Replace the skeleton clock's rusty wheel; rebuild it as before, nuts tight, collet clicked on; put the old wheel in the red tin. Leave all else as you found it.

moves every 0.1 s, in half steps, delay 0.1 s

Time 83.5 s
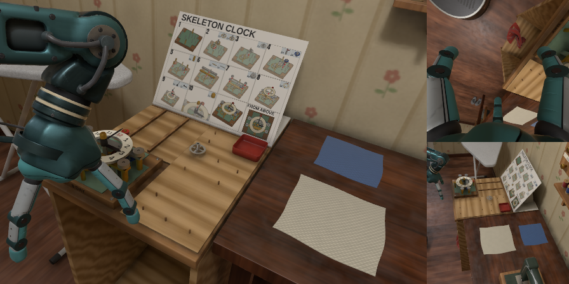C535 R457592332500600500553500585148t500416653i573542653m427542653e416512310

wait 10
B501500496
B504500487
B508500472
B512500458
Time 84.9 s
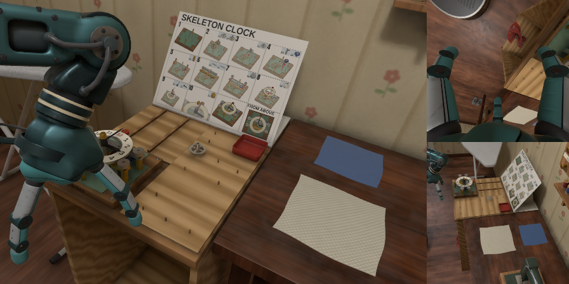C535 R458592330500600500555500584148t500416653i573542653m427542653e417512310

R503502500 B515499446
R504502498 B518499436
B520499428
B522498424
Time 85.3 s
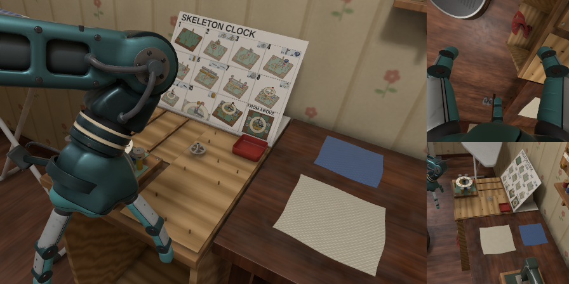C535 R475592316500600500569500572148t500416653i573542653m427542653e431512303

B523498420
B523498422
B522498425
B520499431
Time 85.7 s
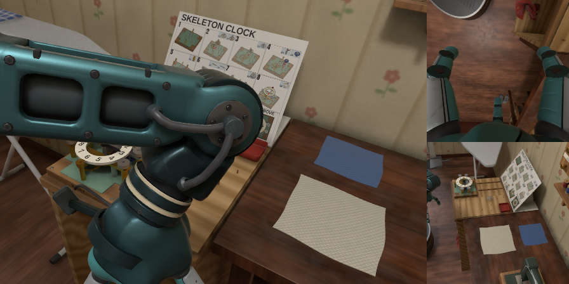C535 R490592298500600500582500557148t500416653i573542653m427542653e442512295

B517499439
B515499449
B512499460
B507500474
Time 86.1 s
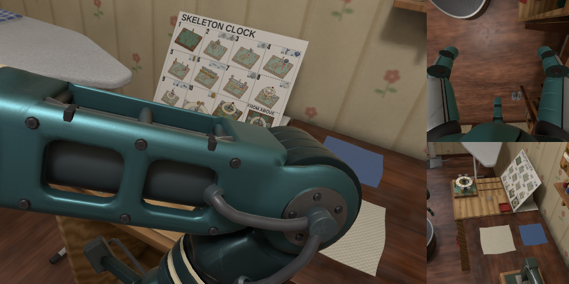C535 R499592280500600500591500542148t500416653i573542653m427542653e452512285

R500500502 B503500489
R498498504 B508500505
B521500522
R502500504 B537501539
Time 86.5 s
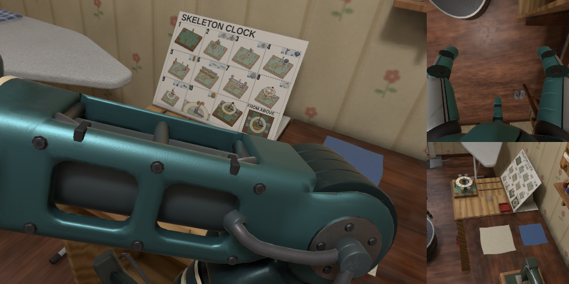C535 R502591281500600500591499541148t500416653i573542653m427542653e457512286

R509506507 B549502553
B557503561
B559503562
R499500504 B556503558
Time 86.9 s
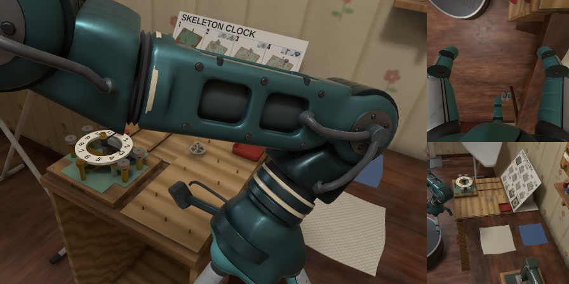C535 R520592312500600500583500555148t500416653i573542653m427542653e473512309

B547502549
B534501535
R494496493 B517500518
R497496492
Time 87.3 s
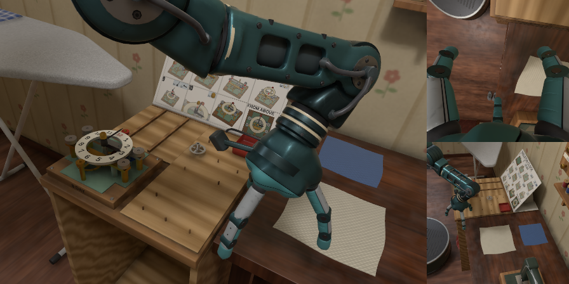C535 R528592335500600499577501564148t500416653i573542653m427542653e482512326

R497496490
hold
hold
hold
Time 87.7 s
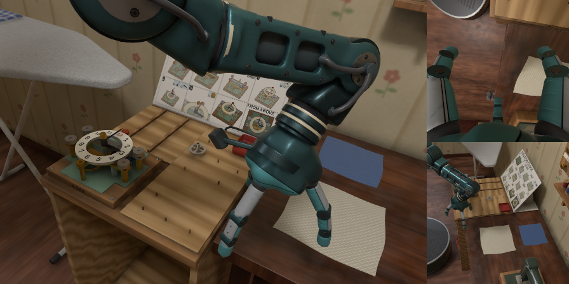C535 R527591333500600500577500564148t500416653i573542653m427542653e482512326

hold
hold
hold
hold
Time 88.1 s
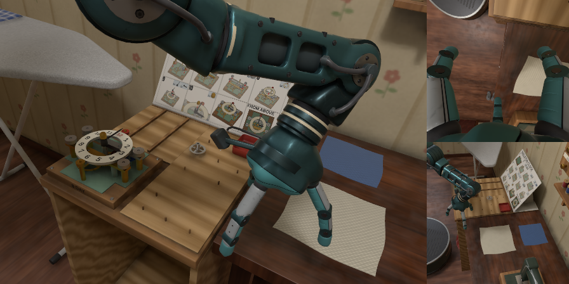C535 R528592333500600500577500564148t500416653i573542653m427542653e482512326

E512500
E539500
E573500
E600500
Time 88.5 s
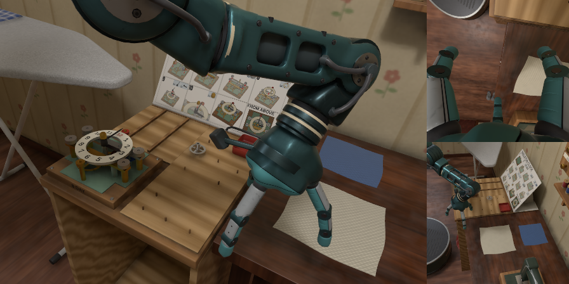C535 R528592333500600500577500564148t500416653i573542653m427542653e482512325

E609500
E596500
E565500
hold
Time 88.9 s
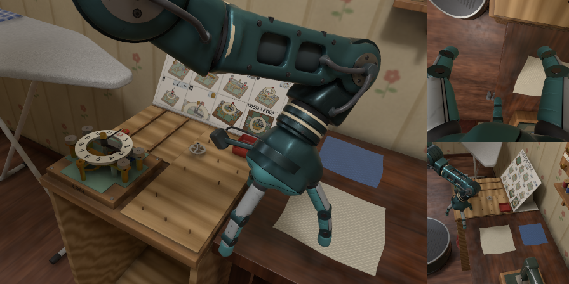C535 R528592333500600500577500564148t500416653i573542653m427542653e482512325

hold
hold
hold
hold
hold
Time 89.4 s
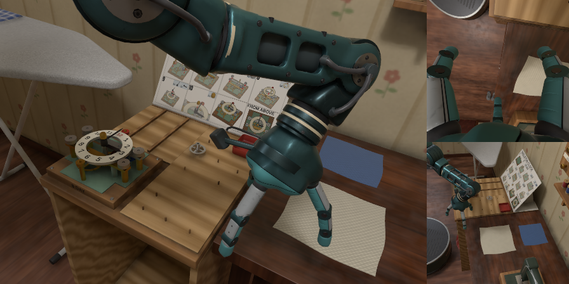C535 R528592333500600500577500564148t500416653i573542653m427542653e482512325

R498500518502490499500t500502500i498499500m502499500
R499498537505480497500t500508500i493496500m507496500
R496498554507472495500t500512500i490494500m510494500
R494498565508468494500t500511500i490494500m510494500
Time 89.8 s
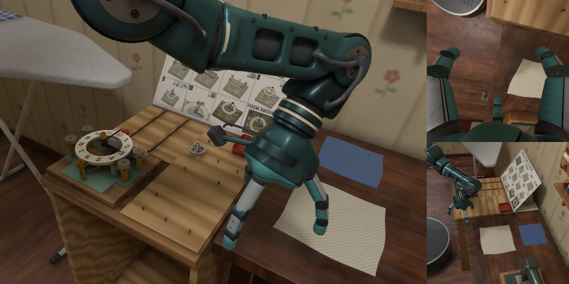C535 R528592340502600503569497573137t500423653i566538653m434538653e480513328

R488498574508462494500t500508500i491495500m509495500
R483496580510456493500t500506500i491495500m509495500
R472496585510452493500t500505500i491495500m509495500
R465496590508448494500t500505500i491495500m509495500
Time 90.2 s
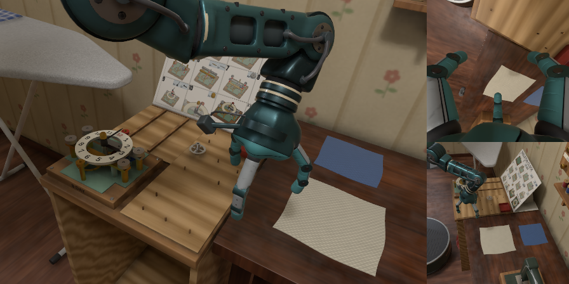C535 R525591354504600509548490587116t500432653i557533653m443533653e476515333

R456496591508444494500t500507500i491495500m509495500
R447496593508442494500t500508500i490494500m510494500
R437498588507440495500t500508500i490494500m510494500
R429496584505438494500t500508500i490494500m510494500
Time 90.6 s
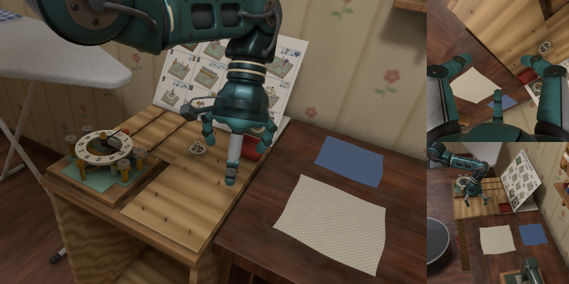C535 R514590375502599516504484599091t500441653i544526653m456526653e464520341

R420496578504436495500t500508500i490494500m510494500
R413496571504434495500t500508500i489494500m511494500
R410498560502434496500t500509500i489494500m511494500
R406498551499434496500t500512500i489494500m511494500
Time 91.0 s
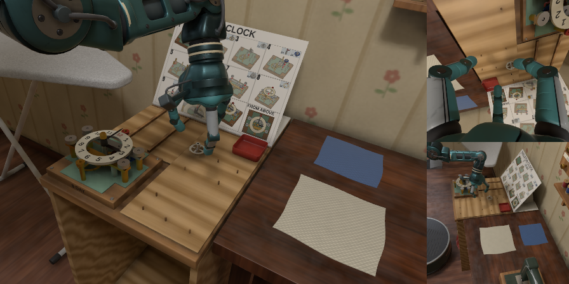C535 R496589390497598518458482589066t500451653i533519653m467519653e451525342

R405498542498436494500t500512500i489494500m511494500
R405498532497438495500t500513500i489493500m511493500
R407500521497438495500t500513499i495497499m505497499
R410498511494440495500t500513499i495497499m505497499
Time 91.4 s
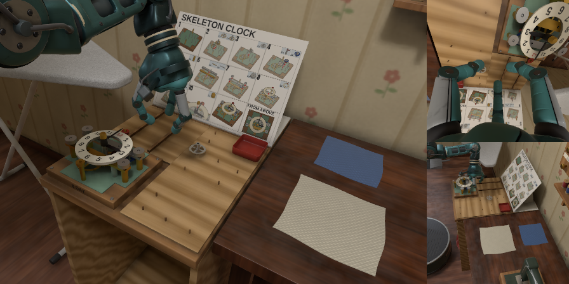C535 R479589396494599514426486566041t500465653i522513653m478513653e442528341

R416498502494444495500t500513500
R423498498494448495500t500507497i487493495m513493495
R433500491495452493500t500501500i499499500m501499500
R439498489494454492500t500501500i500500501m500500501
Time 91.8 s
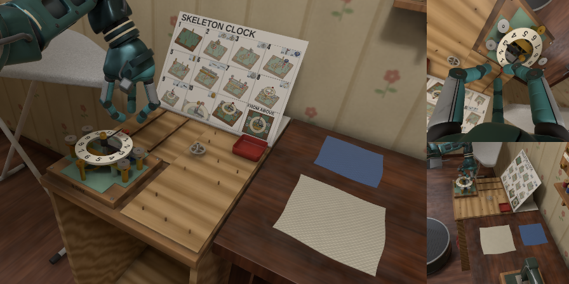C535 R460589396495600507404494529019t500478651i513508650m487508650e431533333

R446498486493460493500t500512496i490494494m510494494
R454496486494464495500t500500501i503501501m497501501
R464498484495470496500t500501500i498499499m502499499
R472498488497476495500t500495503i508505504m492505504
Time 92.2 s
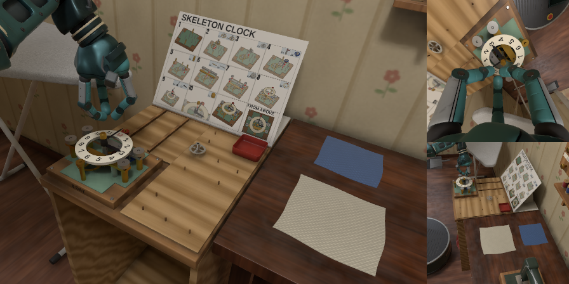C535 R451588394499600502400499505013t500482650i512507649m488507649e427534329

R484500491
R493500497500496500500
R500500500
hold
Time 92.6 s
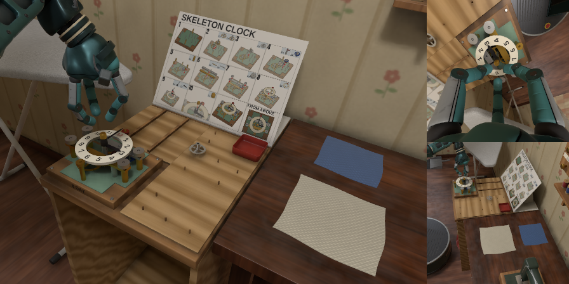C535 R449588392500600501400500497025t500479652i518510652m482510652e426535326

hold
hold
hold
R501514502
R502528503
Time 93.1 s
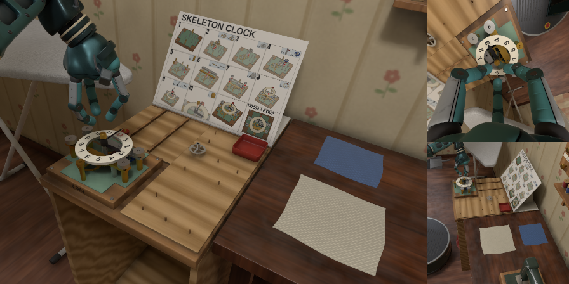C535 R449588392500600501400500497025t500479652i518510652m482510652e426535326

R504544502
R504550502
R501546502
R500532500
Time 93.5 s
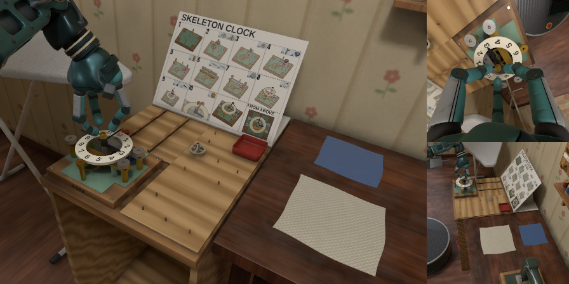C535 R449597393500600500400500497025t500479652i518510652m482510652e426535327

R500516500
R500506500
hold
hold
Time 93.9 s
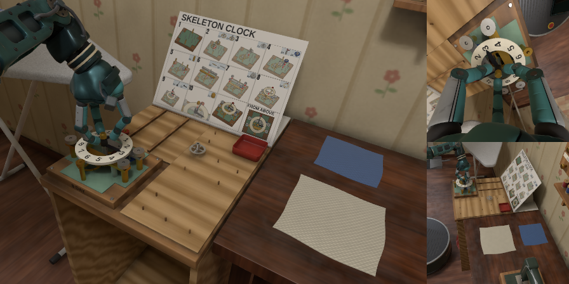C535 R449600393500600501400500497025t500479652i518510652m482510652e426535327

Rt500503500i498499500m502499500
Rt500505500i496498500m504498500
Rt500505500
Rt500505500i496498500m504498500
Rt500505500i496498500m504498500
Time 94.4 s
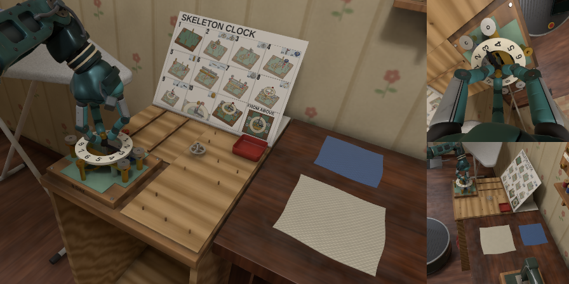C535 R449600393500600501400500497016t500485652i514508652m486508652e426535327

Rt500505500i496498500m504498500
Rt500505500i496498500m504498500
Rt500500499i500500499m502499500
Rt500513493i483490490m516491490
Rt500525483i469482475m530483475
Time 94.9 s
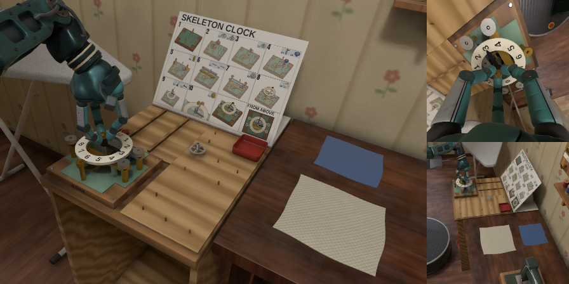C535 R449600393500600501400500497011t500487653i513507653m488507653e426535327

Rt500528482i467481473m532481472
R500492500t500524485i472484478m529484477
R501484502
R501478502t500525484i471483476m530482475
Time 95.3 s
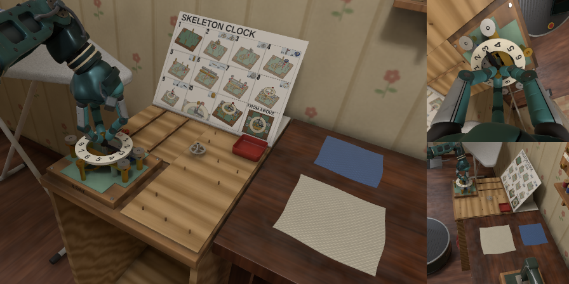C535 R449600393500600501400500497007t500490652i510506651m489506652e426535326

R498480501t500523486i472484478m529483477
R499488498
Rm529483476
hold
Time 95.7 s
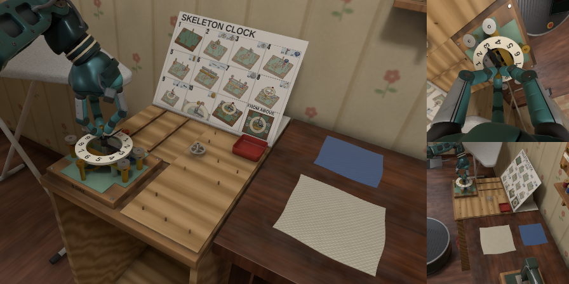C535 R449596393500600501400500497006t500490652i510506651m489506652e426535326

R500500500
hold
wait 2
R503484498t500517490i478488485m523486483
R511474495t500513493i483491490m518489488
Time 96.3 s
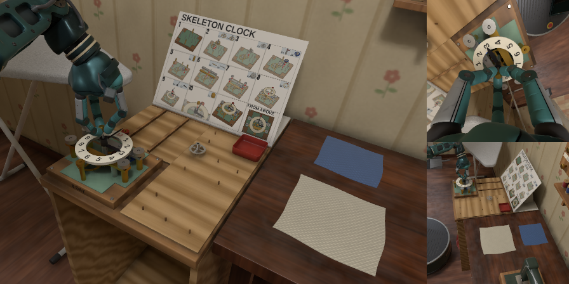C535 R449596393500600501400500497006t500490651i510506651m489506652e426535326

R538486481t500510495i487493493m515491491
R565508467t500508497i490495495m512493493
R587524454t500506497i491496495m510494494
R597530450t500506497i493497496m509494495
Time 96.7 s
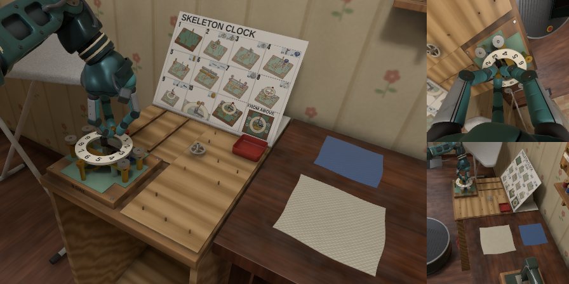C535 R461595387500600501400500497008t500489653i511506652m488507652e428536322

R597538447i492497496
R593546452i492497496m509494495
R584560456i492496496m509494495
R573572464i492497496m509495495
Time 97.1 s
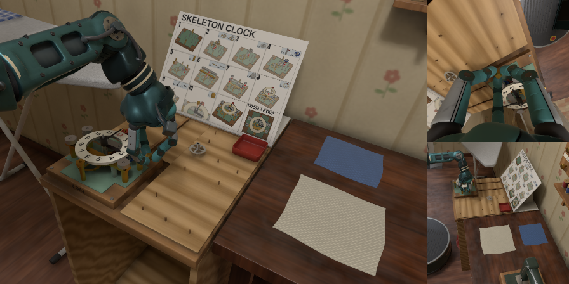C535 R480605377499600501400499497009t500488652i511507652m488507652e431536319

R551574475t500506497i493497496m508495495
R531566486i493497497m508495496
R513548494t500505498i493497497
R503532498i493497497m507495496
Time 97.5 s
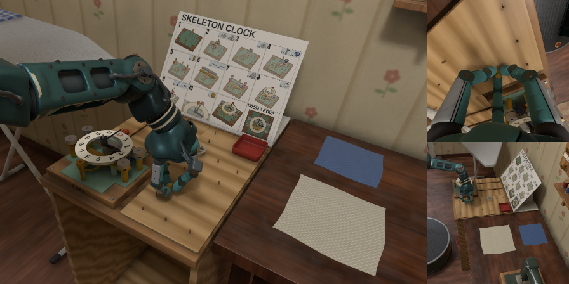C535 R488617373499600500400499497009t500488652i512507652m488507652e435535322

Rt500504498i494498497m506496496
Rt500503498i496499498m505496497
R500500500i496499498
Ri496499498
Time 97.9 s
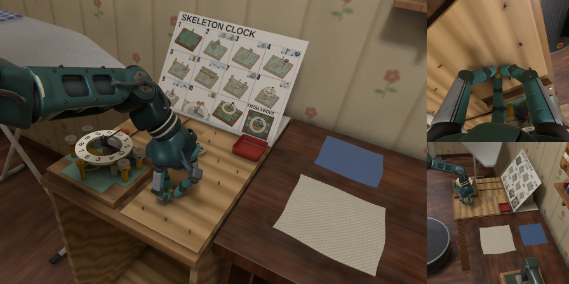C535 R488620373500600501400500497010t500488652i512507652m488507652e436535323

Rt500503499i497499499m504497498
Rt500501500i499500500m501499500
Rt500499500i501500500m499500500
Rt500499500m499501500
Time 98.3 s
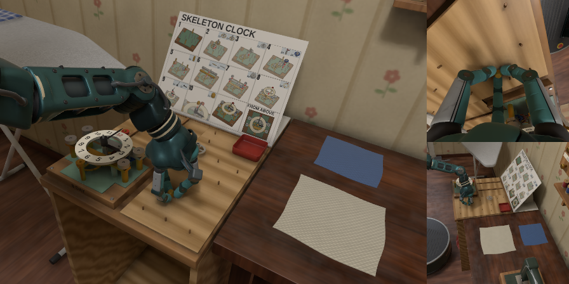C535 R488620373500600501400500497011t500487653i513507653m488507653e436535323

Rt500498500i502501500m498501500
Rt500497500i502501500m498501500
Rt500493500i505503500m495503500
hold
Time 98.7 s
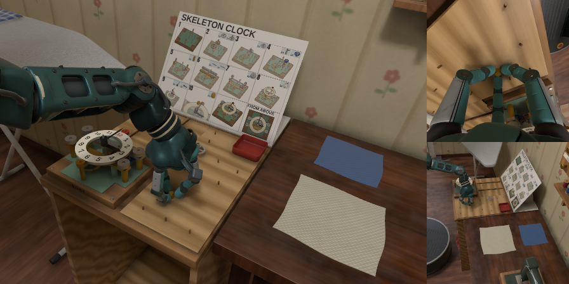C535 R488620373500600501400500497016t500485653i514508653m486508652e436535323

Rm497502500
hold
R500498500
R500486500
R498470501
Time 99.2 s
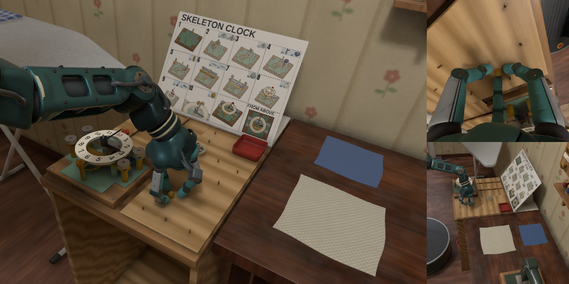C535 R488620373500600501400500497025t500479653i518510653m482510652e436535323

R487448506
R475432513
R454424522
R438426531
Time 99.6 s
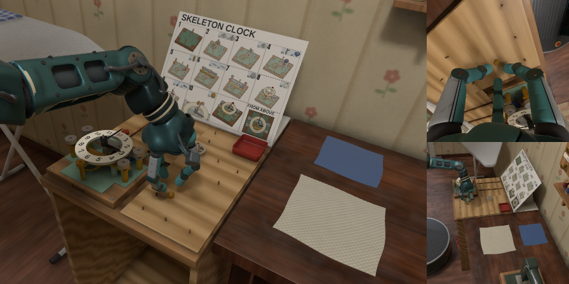C535 R485610374500600501400500497025t500479653i518510653m482510652e433536320

R421440540
R410456546
R403466550
R404468552
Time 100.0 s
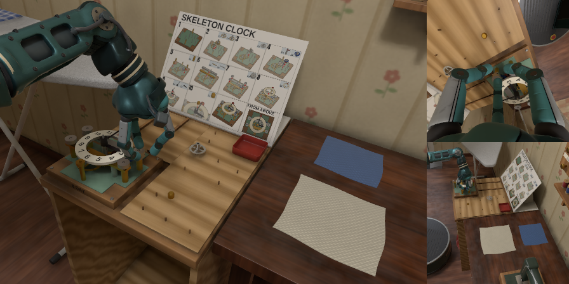C535 R468597383501600501400501497025t500479653i518510653m482510652e428536320

R411474547
R424482538
R449500525
R476514514
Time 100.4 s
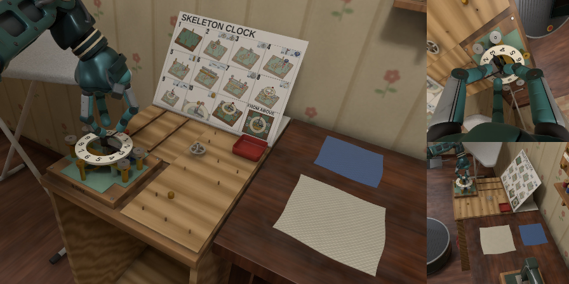C535 R451592392501600501400501497025t500479653i518510653m482510652e426535325

R493516505
hold
hold
hold
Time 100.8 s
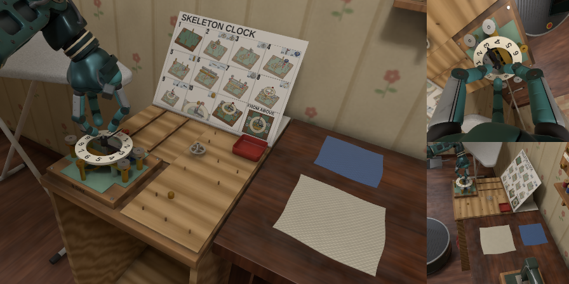C535 R449595393500600500400500497025t500479653i518510653m482510652e426535326

hold
hold
hold
R500514500
R501530502
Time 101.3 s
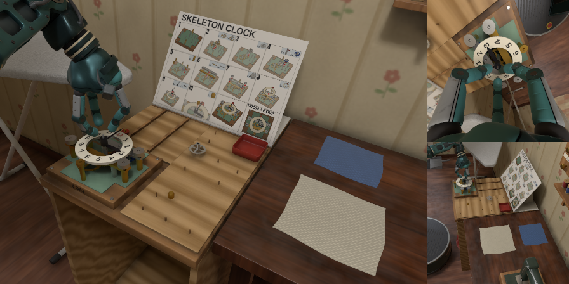C535 R449595393500600501400500497025t500479653i518510653m482510652e426535326

R501536502
R501532502
R500520500
hold
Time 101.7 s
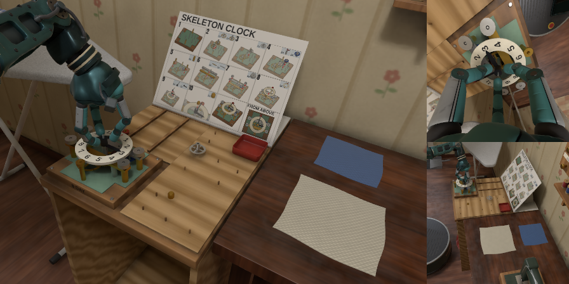C535 R449602393500600500400500497025t500479653i518510653m482510652e426535327

hold
hold
Rt500506500i495497500m504498500
hold
Rt500506500m504498500
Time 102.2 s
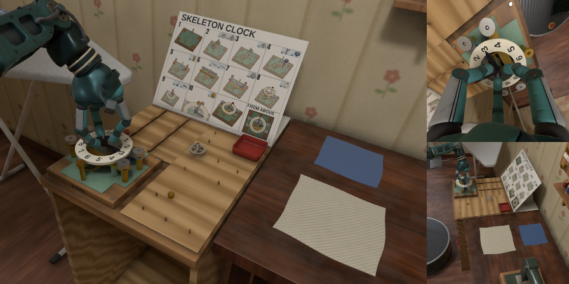C535 R449602393500600501400500497021t500482653i516509653m483510653e426535327

Rt500506500i495497500m504497500
Rt500506500i495497500m504497500
Rt500501500i499500500m504497500
Rt500504498i496498497m503498498
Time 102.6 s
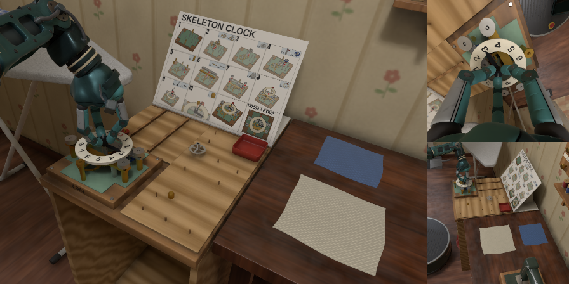C535 R449602393500600501400500497012t500487654i513507654m487508653e426535327

Rt500507496i492495495m507496495
Ri491495495m507496495
Rt500506497i493496497m506497497
R498492501
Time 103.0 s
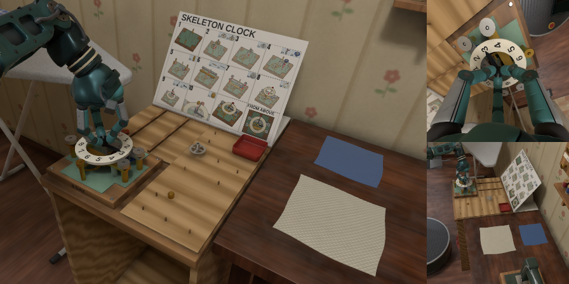C535 R449602393500600501400500497011t500487653i512507653m488507652e426535327

R498480501
R498472501
R500468500i493496496m506496497
R500474500t500507496i492495495m507496496
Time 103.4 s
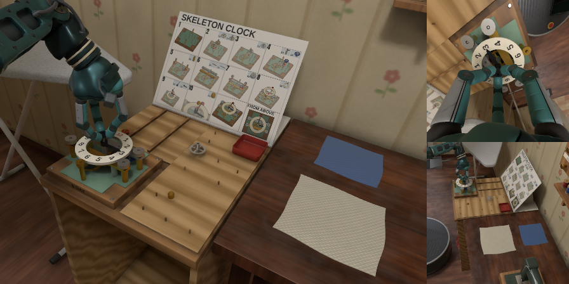C535 R449597393500600501400500497011t500487653i512507653m487507652e426535326

Rm508495496
Rt500505497i494496497m506497497
Rt500505498
R500500500
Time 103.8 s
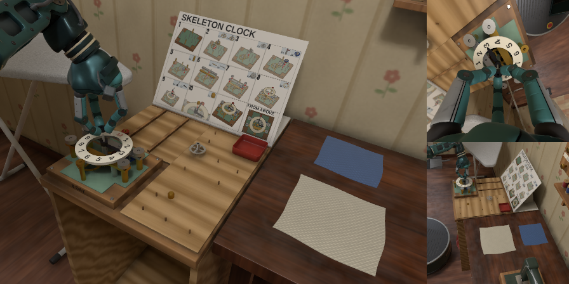C535 R449595393500600501400500497011t500487652i512507652m487507652e426535326

hold
hold
hold
R511494495
R525490490
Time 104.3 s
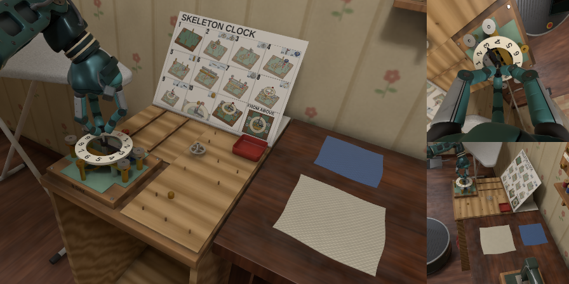C535 R449595393500600501400500497011t500487653i512507652m487507652e426535326

R545494481
R564504473
R581514466
R590524462
